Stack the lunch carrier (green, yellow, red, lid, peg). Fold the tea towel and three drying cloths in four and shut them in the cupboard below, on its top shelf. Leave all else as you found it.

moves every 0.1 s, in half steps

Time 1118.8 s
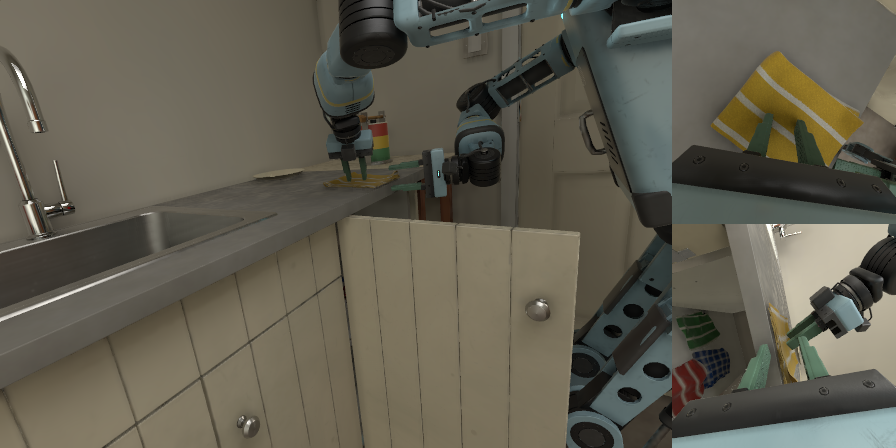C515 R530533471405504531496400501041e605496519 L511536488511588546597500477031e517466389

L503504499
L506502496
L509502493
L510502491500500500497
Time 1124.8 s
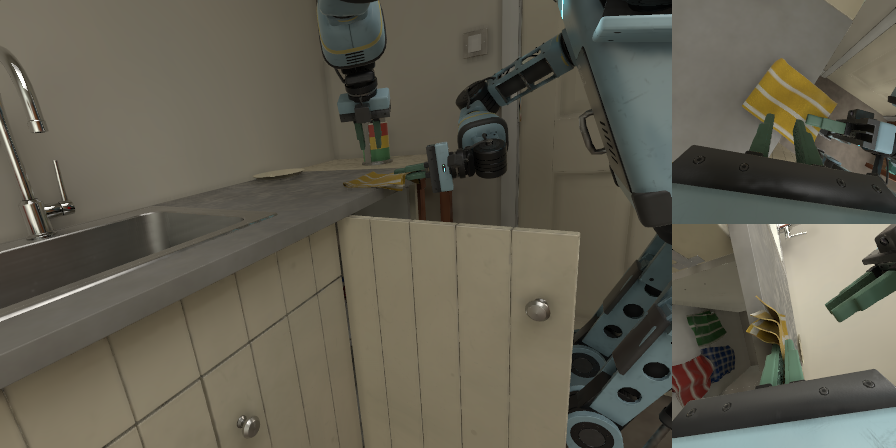C515 R533530469405510531491400503005e605494519 L520512466511588546597501475028e512449365

R517474490498500490500 L489444460498504499500e501478457
R515472489499500493500 L489442460500504500500e503478453
R516478487499500493500 L490444457e504480454
R520490484497500492500 L486452451500504500500e504486454
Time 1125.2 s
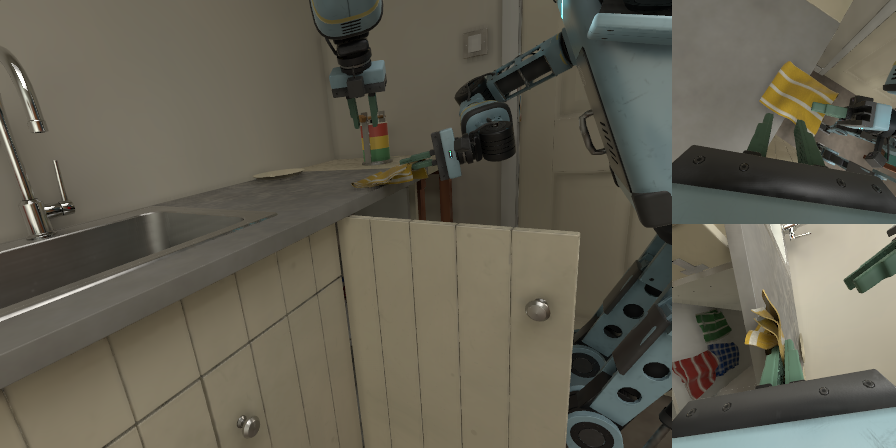C515 R537525466406517530484401505005e604491521 L517500457512588545596501473031e513444355

R520496484498502495500 L485454448500504500500e506488450
R520506483498502495500 L482462445499504497500e506494444
R520506483498502495500 L483460443500504500500
R523508482498502495500 L484460441500504500500
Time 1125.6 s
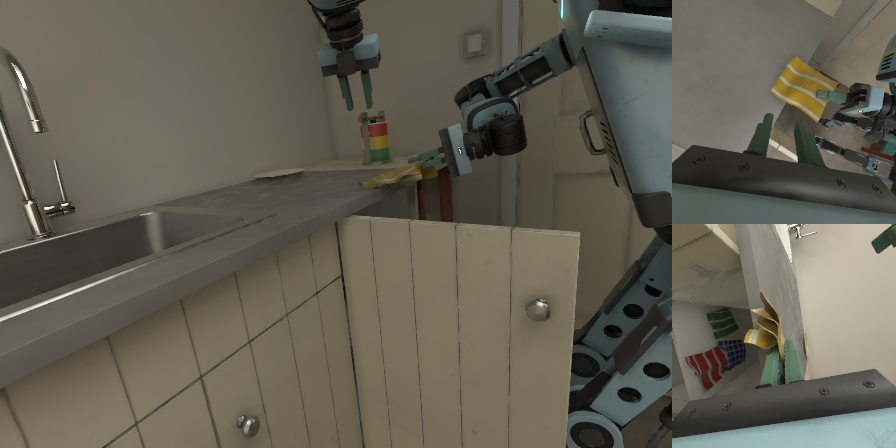C515 R541525463407521531480402507005e603493519 L514491445514588545595501470031e514442343

R521508481498500495500 L483458443
R520514483498500495500 L483464443498504499500
R516520487500502496500 L484466445
R508532491 L484472450500502500500e514498458
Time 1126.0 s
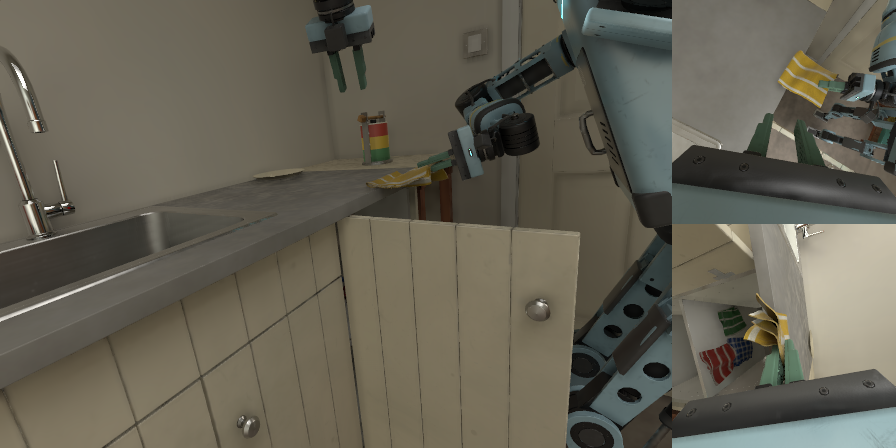C515 R546528459408525532476403508005e603497516 L510482433515588544595500468031e517442333

R501544494499500497500 L485476452500502500500e514496462
R495554496e503520488 L487482455500504500500
R493558497e502520486 L487482460
R491560496e504524484 L487484460
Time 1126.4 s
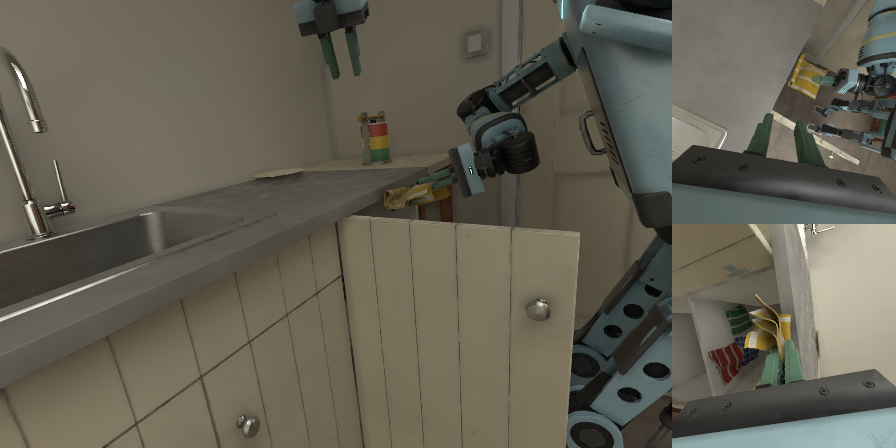C515 R545539458409526532476403508005e604502513 L507477423516588544594501466031e520442325

R492560499e506526485 L488484458498502499500
R493556497e506524485 L489484460
R494548498e504520486 L490486467500502500500
R496532500 L492492477500502500500
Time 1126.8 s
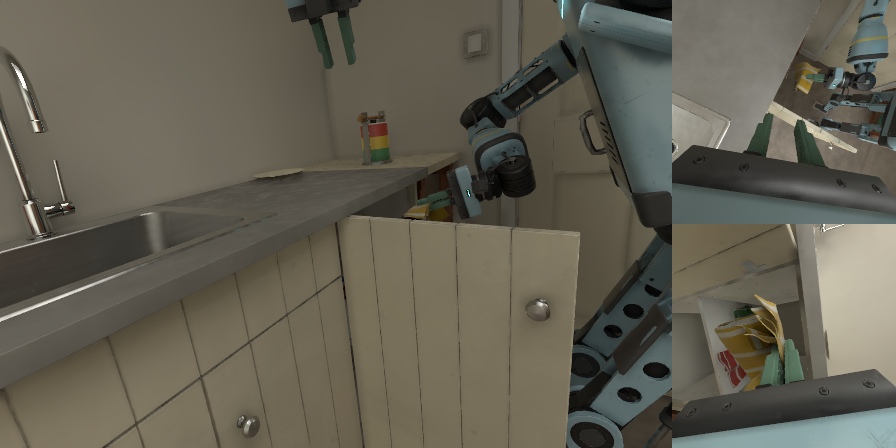C515 R543551457409526532476403508005e605507510 L505474414516588544593500465031e522443320

R498518499 L497496488
R498506499
R500502500
hold
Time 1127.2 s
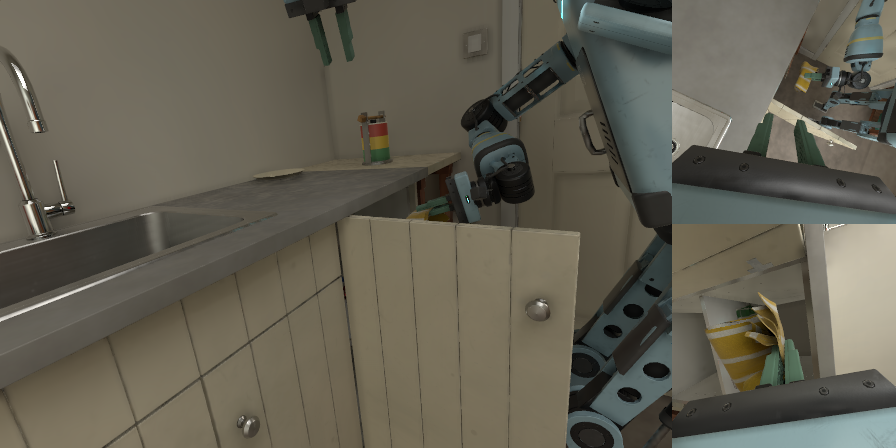C515 R543553457409526531475403508005e605508509 L504473413517588544593500464031e523443319

L498500499
hold
hold
hold
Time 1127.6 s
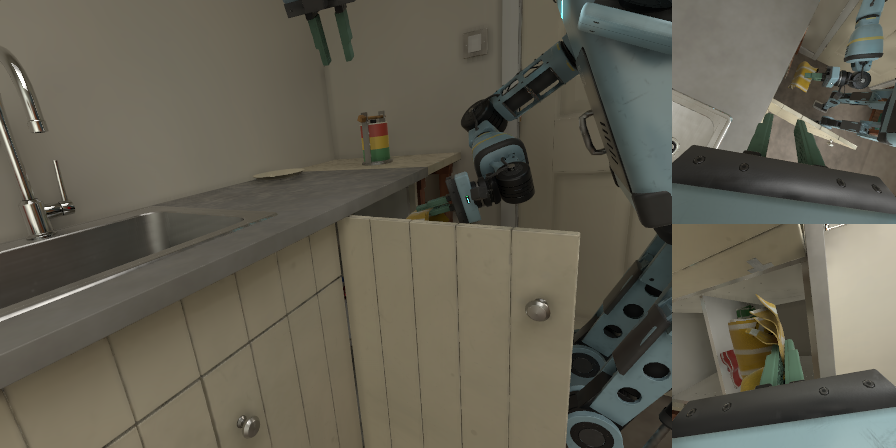C515 R543553457409526531475403508005e605508509 L504473413517588544593500464031e523443319

R501502498e504508502 L500504500
R502514496e524538506 L499516502e490534504
R503530497499500497500e542572509 L499530502499500497500e481564509
R503540499e547594511 L497542501e476580509
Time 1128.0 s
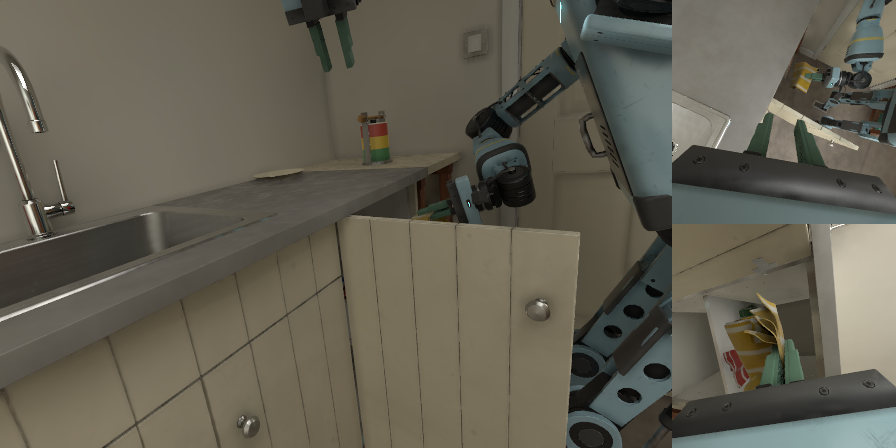C515 R543557457409527532474404509005e610516510 L504477413517588543593499464031e520450320

R501544498e547602507 L497548501e479586508
R501550498e548600499 L500552500e482586507
R500546500e540586498 L501544498e484574506
R500538500e531574498 L503538499e488564508
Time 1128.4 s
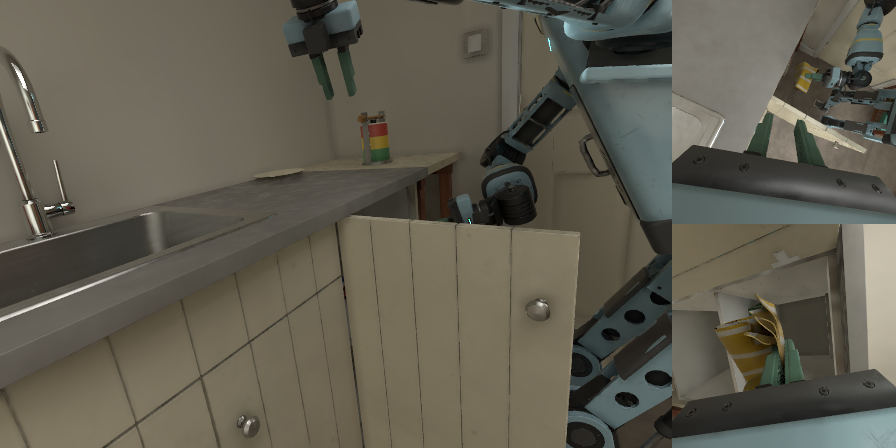C515 R543568457409528532474404509005e619537510 L504488413518588543593499464031e516468321

R498534499e527568498 L502536501e488560508
R500538500e528568497 L500538500e490560509
R500538500e527566494 L500538500e490560509
R500538500499500502500e527564492 L500538500e490558509
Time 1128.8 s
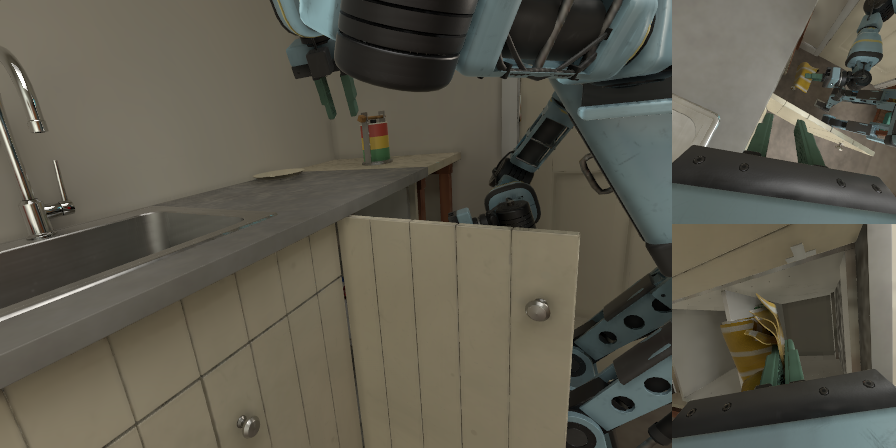C515 R543576457409528532474404509005e625552509 L504496413518588543593499464031e514482323

R498538499e528562490 L502538501e490556509
R500536500e526560489 L502536501e492554508
R500536500e527558488 L500538500499500502500e492554508
R498536499e528558486 L500536500e492554508
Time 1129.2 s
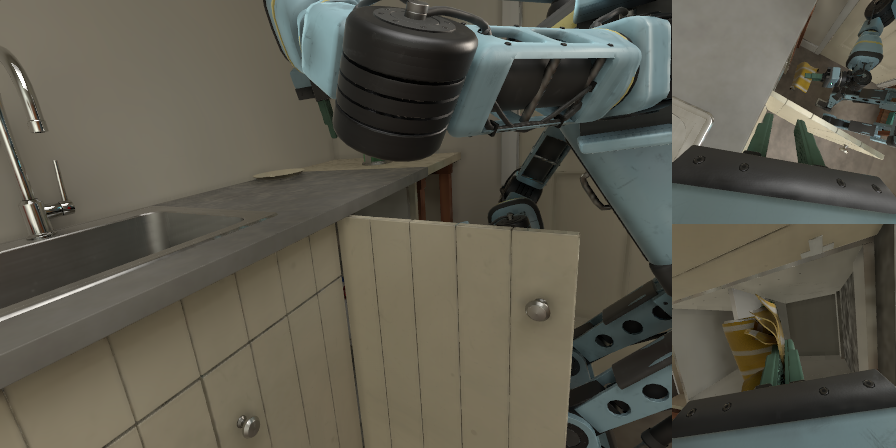C515 R543585457409527532475404509005e631566507 L504505413517589543593500464031e512494324

R498538499e531558483 L500538500e492556508
R498536499e535558480 L500538500e492556508
R499536502501500503500e538558477 L500536500e493558510
R500530500e538558473 L500530500e490556513
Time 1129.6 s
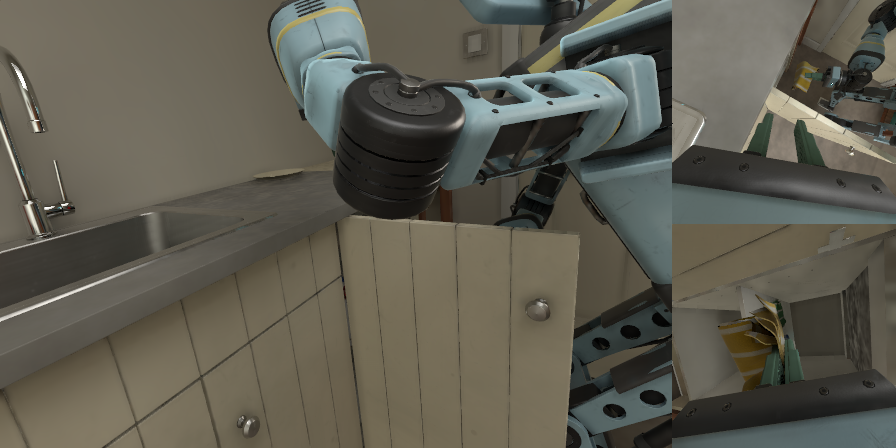C515 R543593457409526532475404509005e638578502 L504513413517589543593500464031e511506326

R500520500e537552470 L502522501e491550516
R498506499e534532471 L503508499502500501500e495532513
Re520512483
R500502500
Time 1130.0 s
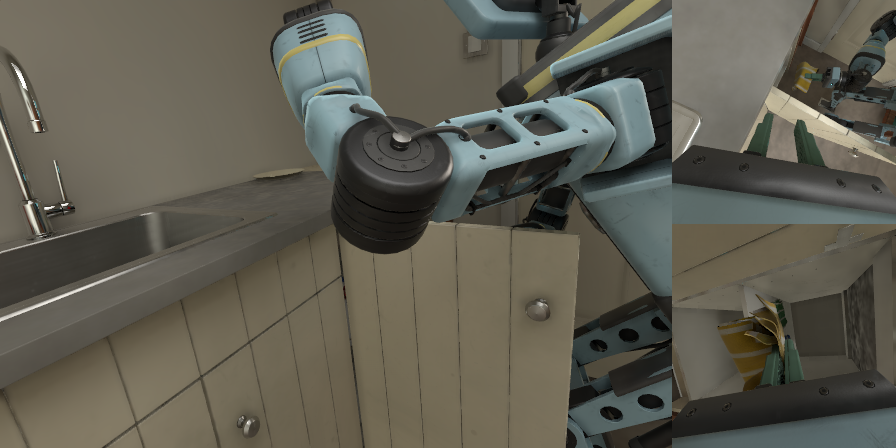C515 R543595457409526532475403508005e645586496 L504515413516588544593501464031e509513329

hold
hold
hold
hold
